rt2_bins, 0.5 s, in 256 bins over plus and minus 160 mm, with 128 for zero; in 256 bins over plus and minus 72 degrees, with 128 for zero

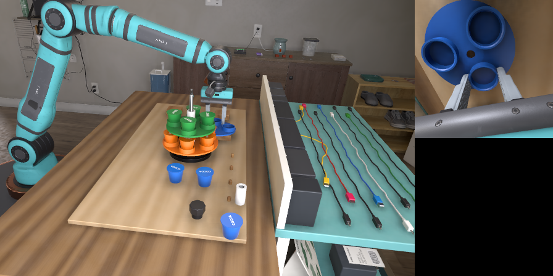R 852 -114 50, 0 0 -100, -100 9 0, 45. Camera 820 -1137 492, 0 89 -45, 100 2 4

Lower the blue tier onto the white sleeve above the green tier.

0 128 128 150 128 128 129 167
